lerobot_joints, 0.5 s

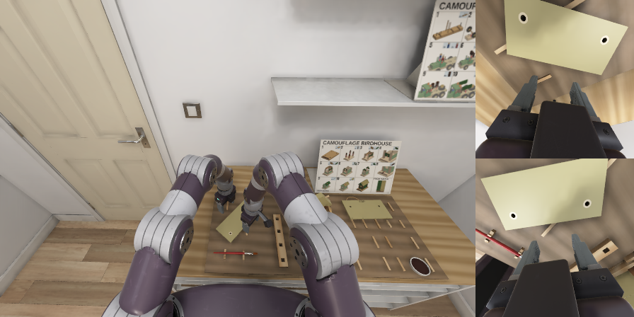R joints -20 46 23 93 0 19 -31, 432 -51 73, 0 0 -100, 79 -62 0, 64. L joints -15 60 13 73 0 35 -113, 526 66 73, -1 0 -100, -79 61 1, 64. Torso joints 783. Base. Camera 27 2 864, 73 1 -69, 2 -100 0
{"right_j1.pos": -20.5, "right_j2.pos": 45.7, "right_j3.pos": 23.0, "right_j4.pos": 92.5, "right_j5.pos": -0.4, "right_j6.pos": 18.6, "right_j7.pos": -31.0, "right_grip.pos": 68, "left_j1.pos": -14.8, "left_j2.pos": 59.7, "left_j3.pos": 12.9, "left_j4.pos": 72.9, "left_j5.pos": -0.1, "left_j6.pos": 34.7, "left_j7.pos": -112.7, "left_grip.pos": 69, "t1.pos": 783.3, "forward.pos": 0.0, "left.pos": 0.0, "turn_left.pos": 0.0}

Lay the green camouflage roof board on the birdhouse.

{"right_j1.pos": -21.1, "right_j2.pos": 45.6, "right_j3.pos": 23.0, "right_j4.pos": 92.6, "right_j5.pos": -0.4, "right_j6.pos": 18.7, "right_j7.pos": -28.3, "right_grip.pos": 68, "left_j1.pos": -14.9, "left_j2.pos": 59.8, "left_j3.pos": 12.9, "left_j4.pos": 72.6, "left_j5.pos": 0.6, "left_j6.pos": 34.3, "left_j7.pos": -115.7, "left_grip.pos": 69, "t1.pos": 783.2, "forward.pos": 0.0, "left.pos": 0.0, "turn_left.pos": 0.0}
